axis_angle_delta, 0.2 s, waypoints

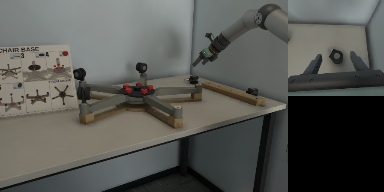R 708 -513 126, 68 -18 -71, -26 -97 0, 74. Camera 75 974 427, 54 -79 -30, -82 -57 1

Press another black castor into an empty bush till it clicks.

position: 0.7 -0.2 -1.7; rotation: -0.52 0.34 0.78 0.1
